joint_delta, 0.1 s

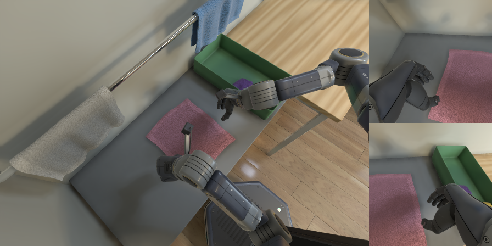R joints 52 65 -95 114 39 -90 110, 450 -161 96, 1 33 -94, 72 -66 -23, 41, tips 15 19 124, 21 75 125, 4 75 125, -13 75 122, -28 77 109. L joints -70 31 60 110 -37 -96 42, 451 92 97, 0 -33 -94, -72 -65 22, 41, tips 15 -19 124, 21 -74 125, 4 -75 125, -12 -75 122, -28 -77 109. Torso joints 560. Camera 315 171 775, 28 -28 -92, -74 -67 -3

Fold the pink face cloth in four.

R504515493488494547434501t500500500i500501500m500501500r500501500l500500500 L526498483488527527439501t500500500i500499500m500499500r500499500l500501500
